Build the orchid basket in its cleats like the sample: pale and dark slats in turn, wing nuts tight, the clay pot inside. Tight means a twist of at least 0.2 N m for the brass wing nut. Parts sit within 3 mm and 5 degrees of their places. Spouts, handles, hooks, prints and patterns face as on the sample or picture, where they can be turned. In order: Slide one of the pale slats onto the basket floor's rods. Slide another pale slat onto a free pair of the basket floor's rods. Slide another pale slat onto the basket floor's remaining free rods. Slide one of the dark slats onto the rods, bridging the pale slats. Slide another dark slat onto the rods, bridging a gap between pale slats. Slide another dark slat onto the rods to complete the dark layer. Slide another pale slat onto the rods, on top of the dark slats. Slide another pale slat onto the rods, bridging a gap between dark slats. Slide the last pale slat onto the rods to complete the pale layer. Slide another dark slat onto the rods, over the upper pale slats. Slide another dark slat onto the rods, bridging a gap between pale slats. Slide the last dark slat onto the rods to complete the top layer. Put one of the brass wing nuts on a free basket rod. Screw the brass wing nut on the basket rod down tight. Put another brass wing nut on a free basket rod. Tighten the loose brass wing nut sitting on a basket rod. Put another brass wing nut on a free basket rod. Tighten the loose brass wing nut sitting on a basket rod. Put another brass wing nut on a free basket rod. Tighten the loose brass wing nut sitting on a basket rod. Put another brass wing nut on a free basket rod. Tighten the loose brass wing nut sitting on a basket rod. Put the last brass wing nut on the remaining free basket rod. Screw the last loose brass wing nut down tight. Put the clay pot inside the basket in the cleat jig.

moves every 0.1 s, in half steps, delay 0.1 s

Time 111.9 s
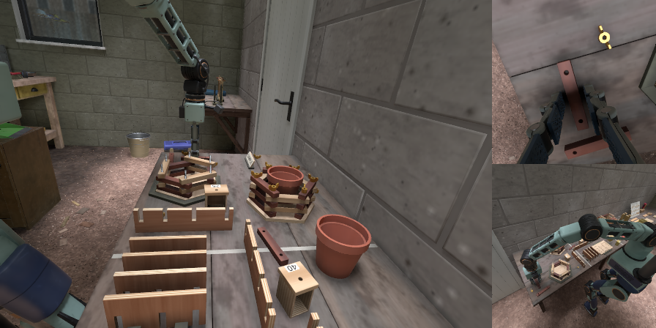C522 R459575455501600501514501401030e430456387

hold
hold
hold
hold
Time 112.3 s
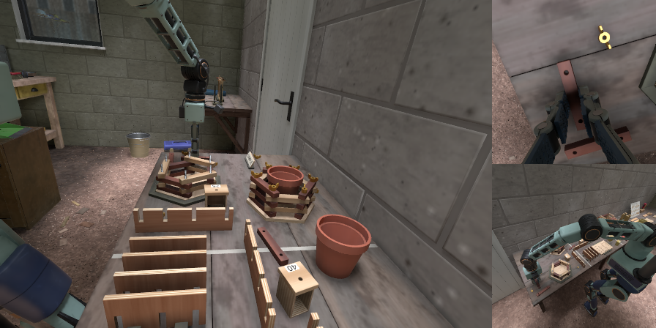C522 R459575455501600501514501401016e430456387

hold
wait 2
R500490500
R500476500
R500456500
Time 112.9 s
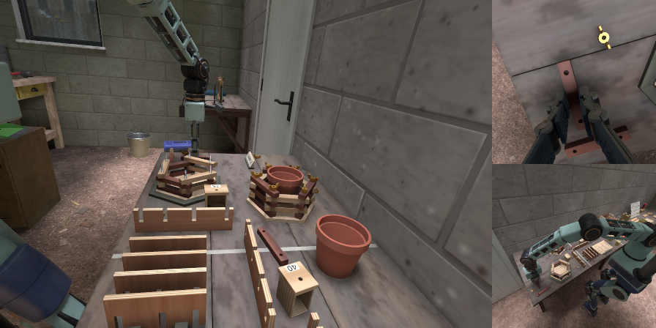C522 R459574455501600501514501401016e430455387

R500438500
R501416498
R500406493499498502500
R495410471499488502500
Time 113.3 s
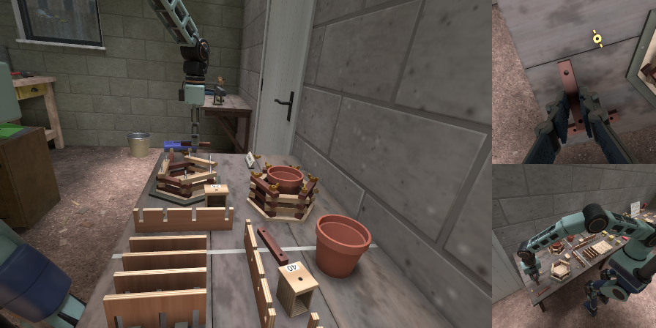C522 R459559455501600501515501401016e429445385

R491426445498478499500
R488450420498468499500
R485474406497462501500
R485494399499460502500
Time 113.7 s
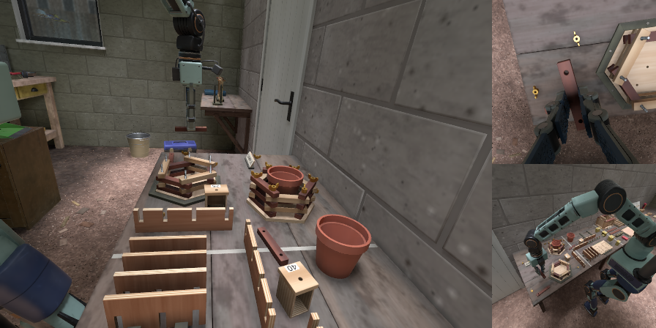C522 R457545442501600501532501405016e428425377

R486504402497462501500
R488514413497464501500
R490518433497472501500e505478480
R495520459497482501500e503492492
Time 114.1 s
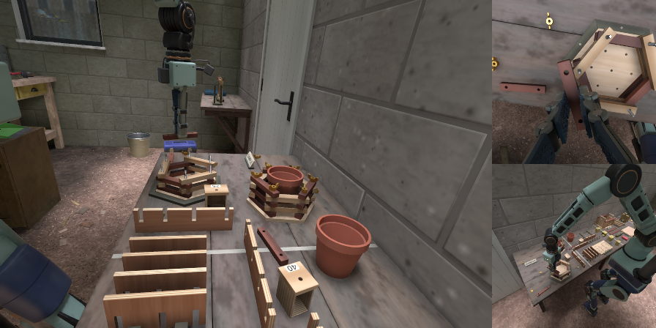C522 R454546422501600501557501418016e429412367

R497518482499490502500e504504500
R500512496e503506502
R501506498e502502501
Re499500502
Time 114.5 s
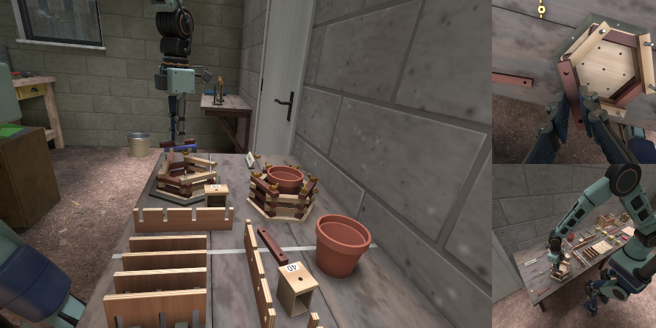C522 R454549418500600501562501422016e430412366

hold
hold
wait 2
R500510500
R500520500
